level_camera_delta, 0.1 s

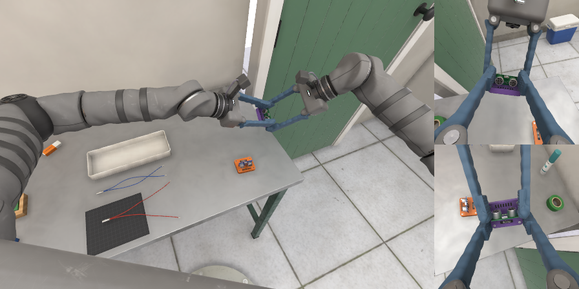R 162 490 469, -69 72 10, -18 -31 93, 58. L 147 462 458, 84 46 29, 16 30 -94, 41. Camera 618, 0 80 60, 100 0 0

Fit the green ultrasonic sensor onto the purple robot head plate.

R500499500500500500488 L501499500500500500511
